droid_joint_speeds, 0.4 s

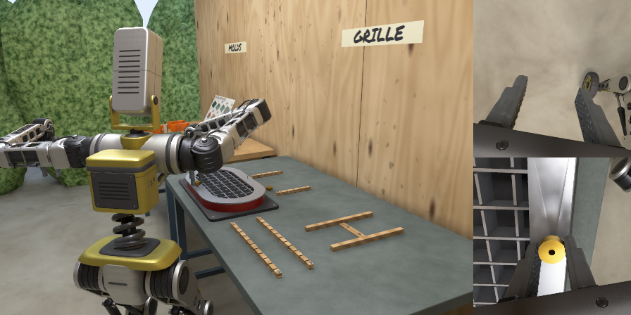R joints 111 26 -112 113 -77 72 32, 370 -67 72, 0 0 -100, -76 65 0, 27. L joints 101 102 -91 99 -91 100 -3, 292 554 111, 0 0 -100, 0 -100 0, 54. Torso joints 345. Base. Camera -994 -558 569, 94 22 -27, 22 -98 -4

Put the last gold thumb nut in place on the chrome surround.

[0.02, 0.00, 0.02, 0.00, 0.02, 0.02, -0.01, 0.66, 0.00, 0.00, 0.00, 0.00, 0.00, 0.00, 0.00, 0.51, 0.000, 0.000, 0.000, 0.000]
